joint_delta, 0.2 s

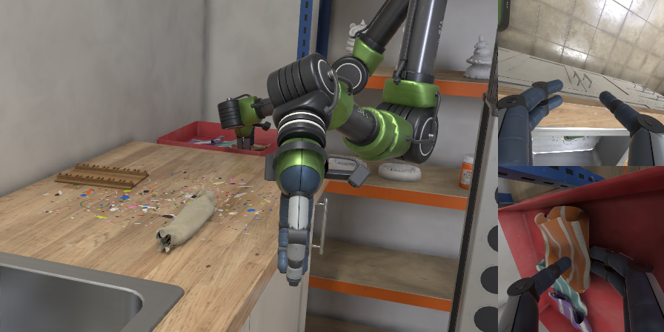R joints -3 23 50 -78 -88 -74, 580 -390 899, -1 -61 -79, -3 79 -61, 24, tips 0 -22 146, 12 20 146, -12 20 146. L joints 67 2 112 -31 -69 -145, 199 691 1031, -6 24 -97, -22 94 25, 48, tips 0 34 145, 12 -32 147, -12 -32 146. Torso joints 757. Base. Camera 76 1323 1330, 27 -92 -27, -95 -29 5

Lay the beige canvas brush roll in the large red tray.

R497499503501497499501t500500500i500500500m500500500 Lt500500499i500500500m500499500 B500500500
